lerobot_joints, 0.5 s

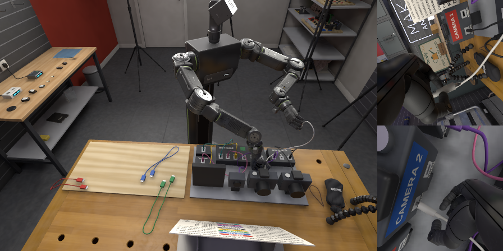R joints 85 13 -117 65 -111 43 29, 682 -47 69, 78 44 -45, -23 -46 -85, 10, tips 14 24 91, 14 56 92, 5 37 62, -8 34 55, -18 33 50. L joints 66 49 -81 113 -2 -62 13, 618 189 215, 73 54 -41, -62 78 -8, 2, tips 15 -26 90, 16 -45 92, 6 -38 52, -9 -36 47, -18 -35 43. Torso joints 846. Base. Camera 1067 -601 925, -68 28 -68, 42 91 -4
{"right_j1.pos": 84.6, "right_j2.pos": 12.9, "right_j3.pos": -117.3, "right_j4.pos": 64.7, "right_j5.pos": -111.1, "right_j6.pos": 43.4, "right_j7.pos": 28.7, "right_grip.pos": 12, "right_thumb_x.pos": 13.9, "right_thumb_y.pos": 23.7, "right_thumb_z.pos": 90.8, "right_index_x.pos": 14.3, "right_index_y.pos": 55.7, "right_index_z.pos": 92.0, "right_middle_x.pos": 5.5, "right_middle_y.pos": 36.7, "right_middle_z.pos": 61.9, "right_ring_x.pos": -8.4, "right_ring_y.pos": 34.0, "right_ring_z.pos": 55.2, "right_little_x.pos": -17.6, "right_little_y.pos": 33.0, "right_little_z.pos": 49.7, "left_j1.pos": 65.5, "left_j2.pos": 48.6, "left_j3.pos": -81.4, "left_j4.pos": 113.3, "left_j5.pos": -1.9, "left_j6.pos": -62.1, "left_j7.pos": 13.3, "left_grip.pos": 3, "left_thumb_x.pos": 15.2, "left_thumb_y.pos": -26.3, "left_thumb_z.pos": 90.2, "left_index_x.pos": 15.7, "left_index_y.pos": -44.6, "left_index_z.pos": 91.9, "left_middle_x.pos": 5.8, "left_middle_y.pos": -38.2, "left_middle_z.pos": 52.3, "left_ring_x.pos": -8.9, "left_ring_y.pos": -36.0, "left_ring_z.pos": 46.8, "left_little_x.pos": -18.3, "left_little_y.pos": -34.7, "left_little_z.pos": 42.6, "t1.pos": 845.8, "forward.pos": 0.0, "left.pos": 0.0, "turn_left.pos": 0.0}

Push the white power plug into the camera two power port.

{"right_j1.pos": 84.8, "right_j2.pos": 12.8, "right_j3.pos": -117.2, "right_j4.pos": 64.9, "right_j5.pos": -110.9, "right_j6.pos": 43.7, "right_j7.pos": 28.6, "right_grip.pos": 0, "right_thumb_x.pos": 14.9, "right_thumb_y.pos": 28.8, "right_thumb_z.pos": 90.8, "right_index_x.pos": 16.2, "right_index_y.pos": 44.9, "right_index_z.pos": 92.2, "right_middle_x.pos": 5.5, "right_middle_y.pos": 36.5, "right_middle_z.pos": 61.7, "right_ring_x.pos": -8.4, "right_ring_y.pos": 34.0, "right_ring_z.pos": 55.3, "right_little_x.pos": -18.2, "right_little_y.pos": 33.1, "right_little_z.pos": 49.1, "left_j1.pos": 65.5, "left_j2.pos": 48.7, "left_j3.pos": -81.3, "left_j4.pos": 113.4, "left_j5.pos": -1.9, "left_j6.pos": -62.1, "left_j7.pos": 13.3, "left_grip.pos": 0, "left_thumb_x.pos": 16.5, "left_thumb_y.pos": -32.6, "left_thumb_z.pos": 88.2, "left_index_x.pos": 16.7, "left_index_y.pos": -38.6, "left_index_z.pos": 88.2, "left_middle_x.pos": 5.8, "left_middle_y.pos": -38.3, "left_middle_z.pos": 52.2, "left_ring_x.pos": -9.1, "left_ring_y.pos": -36.2, "left_ring_z.pos": 46.5, "left_little_x.pos": -17.6, "left_little_y.pos": -33.9, "left_little_z.pos": 43.3, "t1.pos": 845.8, "forward.pos": 0.0, "left.pos": -0.1, "turn_left.pos": 0.0}
